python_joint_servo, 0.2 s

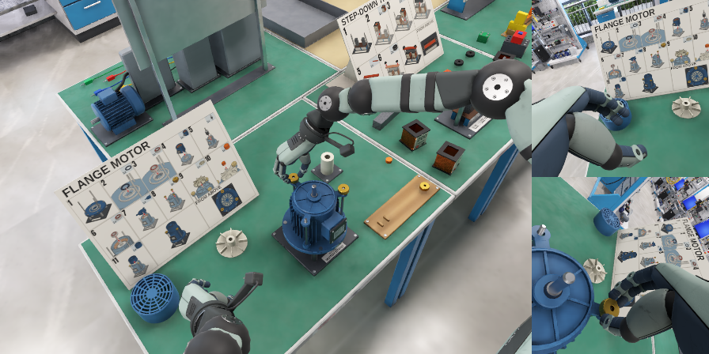R joints 115 15 35 65 5 -38 -70, 631 -80 190, 1 0 -100, 43 90 0, 18, tips 12 24 104, 20 55 105, 5 55 105, -9 34 51. L joints 126 65 59 128 54 24 3, 502 226 229, 22 -46 -86, -90 -43 0, 38, tips 13 -14 104, 20 -65 106, 5 -65 106, -8 -34 56. Torso joints 748. Base. Camera 179 297 902, 53 -35 -77, -64 -76 -10
right.servo_j([2.011, 0.259, 0.611, 1.136, 0.084, -0.669, -1.227])
right.gripper.move(0.018)
right.move_thumb(0.012, 0.024, 0.104)
right.move_index(0.020, 0.055, 0.105)
right.move_middle(0.005, 0.055, 0.105)
right.move_ring(-0.009, 0.034, 0.051)
left.servo_j([2.205, 1.137, 1.036, 2.238, 0.936, 0.412, 0.052])
left.gripper.move(0.038)
left.move_thumb(0.013, -0.014, 0.104)
left.move_index(0.020, -0.065, 0.106)
left.move_middle(0.005, -0.065, 0.106)
left.move_ring(-0.008, -0.034, 0.056)
torso.move(0.748)
base.move(0.000, 0.000, 0.000)

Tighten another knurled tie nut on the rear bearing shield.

right.servo_j([2.089, 0.284, 0.694, 1.365, 0.341, -0.267, -0.889])
right.gripper.move(0.003)
right.move_thumb(0.014, 0.036, 0.100)
right.move_index(0.019, 0.049, 0.103)
right.move_middle(0.005, 0.048, 0.103)
left.servo_j([2.206, 1.136, 1.036, 2.235, 0.936, 0.410, 0.052])
